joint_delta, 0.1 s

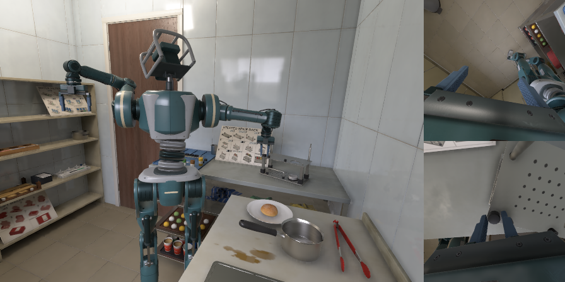R joints 98 121 -108 101 83 -80 5, 180 -618 144, 0 -1 -100, -40 -91 1, 30. L joints 110 0 58 122 55 104 48, 154 472 425, 0 0 -100, 0 -100 0, 110. Torso joints 479. Base. Camera -1057 14 519, 95 -21 -22, -21 -98 3

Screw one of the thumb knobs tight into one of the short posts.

R496501500501501506225500 L499500501501501499500500
